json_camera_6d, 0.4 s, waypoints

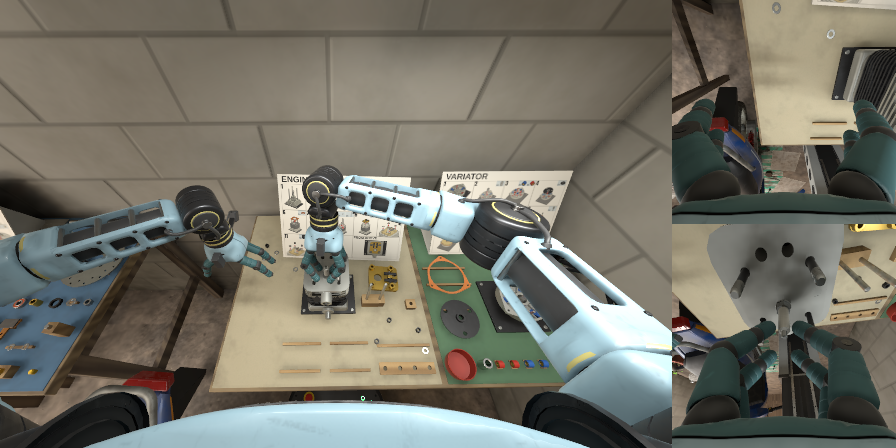R -27 117 542, -2 86 51, 99 8 -10, 16, tips 19 -16 131, 19 16 131, -19 16 131, -19 -16 131. L -245 112 576, 0 63 78, 100 0 0, 112, tips 19 77 124, 19 -77 124, -19 -77 124, -19 77 125. Base. Head 0 52. Camera 1526, 0 -62 -79
{"right": {"position": [-0.027, 0.117, 0.542], "rotation": [0.122, -0.509, 0.852, 0.992, 0.079, -0.095], "gripper": 0.016, "thumb": [0.019, -0.016, 0.131], "index": [0.019, 0.016, 0.131], "middle": [-0.019, 0.016, 0.131], "ring": [-0.019, -0.016, 0.131]}, "left": {"position": [-0.245, 0.112, 0.576], "rotation": [0.003, -0.780, 0.625, 1.000, 0.004, 0.001], "gripper": 0.112, "thumb": [0.019, 0.077, 0.124], "index": [0.019, -0.077, 0.124], "middle": [-0.019, -0.077, 0.124], "ring": [-0.019, 0.077, 0.125]}, "base": [0.000, 0.000, 0.000], "head": [-0.001, 0.901]}

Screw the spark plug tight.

{"right": {"position": [-0.025, 0.117, 0.542], "rotation": [0.039, -0.513, 0.858, 0.999, 0.007, -0.041], "gripper": 0.000, "thumb": [0.019, -0.008, 0.129], "index": [0.019, 0.004, 0.128], "middle": [-0.019, 0.005, 0.128], "ring": [-0.019, -0.007, 0.128]}, "left": {"position": [-0.244, 0.112, 0.576], "rotation": [-0.006, -0.784, 0.621, 1.000, 0.001, 0.010], "gripper": 0.112, "thumb": [0.019, 0.078, 0.124], "index": [0.019, -0.077, 0.124], "middle": [-0.019, -0.077, 0.124], "ring": [-0.019, 0.077, 0.124]}, "base": [0.000, 0.000, 0.000], "head": [0.002, 0.896]}
